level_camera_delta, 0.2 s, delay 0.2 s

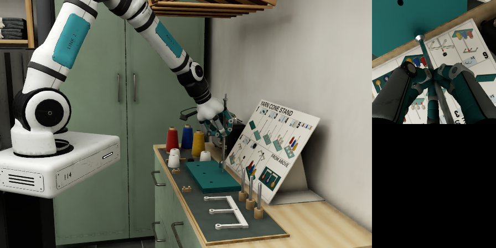R 136 293 1256, 49 84 23, 76 -54 36, 7, tips 0 -10 142, 8 -3 142, 9 9 142, -8 9 143, -8 -3 141. Base. Camera 463, 0 20 98, 100 -1 0

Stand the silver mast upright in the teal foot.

R501504500499500499501t500517487i475507479m481481481r519479478l524506480 B500500500
